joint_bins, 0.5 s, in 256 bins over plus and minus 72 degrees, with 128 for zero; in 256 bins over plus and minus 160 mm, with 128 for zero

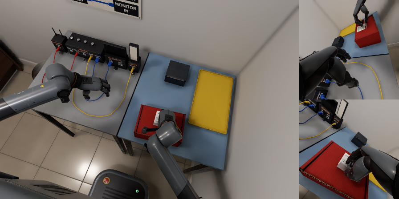R joints 2 39 -40 120 8 -67 50, 472 -140 122, -5 7 -100, 100 8 -5, 17, tips 17 33 122, 25 68 125, 6 65 124, -14 62 120. L joints 14 60 -34 118 65 -52 -15, 501 186 162, 1 0 -100, -55 83 0, 73, tips 17 -2 124, 28 -91 125, 6 -91 125, -17 -92 121. Torso joints 773. Base. Camera 196 -134 950, 41 9 -91, 30 -95 4

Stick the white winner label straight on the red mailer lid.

138 125 129 123 147 112 124 121 128 127 128 127 127 128 128 129 128 128 128 128 128 128 128 128 128 128 128 195 128 128 128 128 128 128 128 128 128 128 128 128 128 128 128 128
